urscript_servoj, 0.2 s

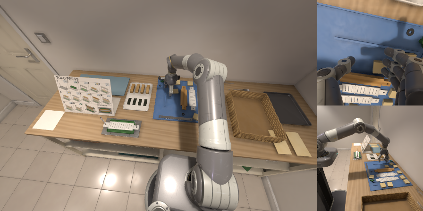R joints -4 62 23 65 -42 66 -1, 734 198 88, 1 1 -100, 98 21 1, 71, tips 0 -51 176, 30 43 178, 0 43 178, -30 43 178. Torso joints 874. Base. Head 10 55. Camera 11 169 873, 57 10 -82, 17 -99 0
servoj([-0.0675, 1.0863, 0.4033, 1.1356, -0.7320, 1.1552, -0.0250])
rq_move(137)
set_thumb([0.000, -0.051, 0.176])
set_index([0.030, 0.043, 0.178])
set_middle([0.000, 0.043, 0.178])
set_ring([-0.030, 0.043, 0.178])
set_torso([0.874])
set_base([0.000, 0.000, 0.0000])
set_head([0.1734, 0.9582])

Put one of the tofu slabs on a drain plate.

servoj([-0.0478, 1.1696, 0.3857, 0.9979, -0.7442, 1.1907, -0.1199])
rq_move(143)
set_thumb([0.000, -0.048, 0.176])
set_index([0.030, 0.042, 0.178])
set_middle([0.000, 0.042, 0.178])
set_ring([-0.030, 0.042, 0.178])
set_base([0.000, 0.000, 0.0002])
